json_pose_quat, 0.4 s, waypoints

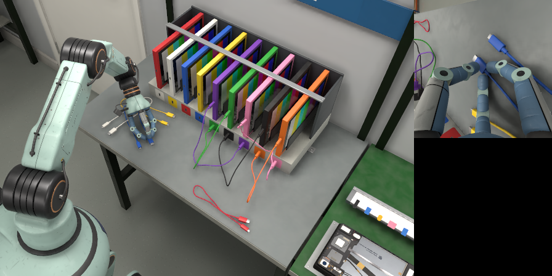R 429 100 18, -31 -66 -69, 29 62 -73, 14, tips 0 -14 147, 13 7 147, -13 7 147. Base. Camera -179 -655 1205, 48 38 -79, 61 -79 -1
{"arm": {"position": [0.429, 0.100, 0.018], "rotation": [0.086, -0.200, -0.896, 0.386], "gripper": 0.014, "thumb": [0.000, -0.014, 0.147], "index": [0.013, 0.007, 0.147], "middle": [-0.013, 0.007, 0.147]}, "base": [0.000, 0.000, 0.000]}

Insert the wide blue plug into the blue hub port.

{"arm": {"position": [0.430, 0.100, 0.013], "gripper": 0.013, "thumb": [0.000, -0.015, 0.147], "index": [0.012, 0.008, 0.147], "middle": [-0.013, 0.008, 0.146]}}
